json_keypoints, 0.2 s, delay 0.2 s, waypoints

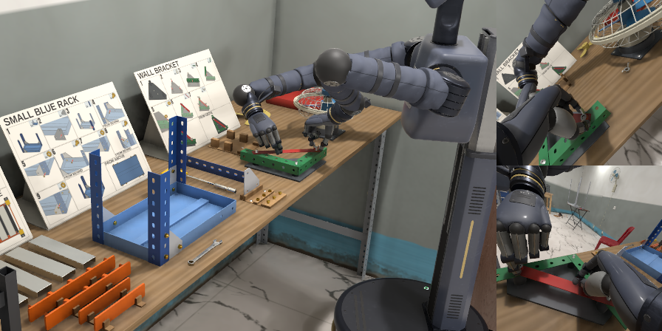R 505 27 852, -47 12 -88, -25 93 27, 0, tips 9 54 120, 19 46 122, 6 47 61, -10 43 55, -23 42 50. L 388 -24 864, 11 -9 -99, -75 64 -14, 10, tips 20 -30 125, 15 -66 126, 6 -43 74, -10 -40 66, -21 -39 59. Base. Camera 464 2002 1638, 6 -92 -39, -99 -9 5
{"right": {"points": [561.0, 12.2, 957.5, 507.5, 17.7, 849.8, 502.4, 36.3, 855.1], "thumb": [9.2, 54.2, 119.6], "index": [19.4, 46.1, 122.1], "middle": [6.3, 46.7, 61.4], "ring": [-10.4, 43.3, 55.0], "little": [-22.5, 42.4, 50.1]}, "left": {"points": [374.5, -13.5, 983.0, 376.5, -14.3, 862.1, 399.1, -33.4, 866.3], "thumb": [19.9, -29.7, 124.7], "index": [14.7, -65.7, 126.0], "middle": [6.3, -43.5, 74.2], "ring": [-10.1, -40.4, 66.0], "little": [-21.5, -39.2, 59.2]}, "base": [0.0, 0.0, 0.000]}

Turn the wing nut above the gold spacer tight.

{"right": {"points": [561.7, 7.2, 952.1, 508.7, 12.5, 844.1, 503.9, 31.2, 849.3], "thumb": [17.2, 72.2, 107.6], "index": [24.4, 17.1, 104.1], "middle": [6.3, 45.1, 64.5], "ring": [-10.2, 43.6, 56.8], "little": [-22.0, 42.1, 51.3]}, "left": {"points": [386.6, -9.1, 982.7, 387.0, -13.1, 862.0, 390.5, -39.4, 865.9], "thumb": [12.9, -30.7, 123.8], "index": [15.6, -60.6, 124.1], "middle": [6.1, -43.5, 74.1], "ring": [-10.2, -40.2, 66.6], "little": [-20.7, -39.0, 59.9]}}
